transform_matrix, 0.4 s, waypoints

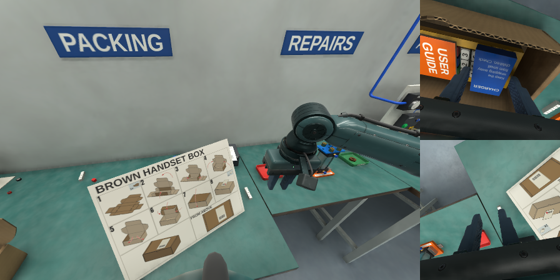R 382 -182 221, 8 1 -100, -5 100 0, 27. L 138 742 62, 25 8 -97, -29 96 0, 64. Base. Camera 119 4 554, 82 2 -57, 3 -100 0
right matrix: -0.996 -0.046 0.075 0.382 -0.046 0.999 0.006 -0.182 -0.076 0.002 -0.997 0.221; gripper: 0.027
left matrix: -0.923 -0.294 0.250 0.138 -0.284 0.956 0.076 0.742 -0.262 -0.001 -0.965 0.062; gripper: 0.064
base: 0.000 0.000 0.000

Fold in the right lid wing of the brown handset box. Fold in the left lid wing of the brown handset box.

right matrix: -0.798 -0.040 0.601 0.449 -0.009 0.998 0.054 -0.287 -0.603 0.038 -0.797 0.236; gripper: 0.044
left matrix: -0.923 -0.298 0.243 0.150 -0.286 0.955 0.082 0.700 -0.256 0.006 -0.967 0.119; gripper: 0.044
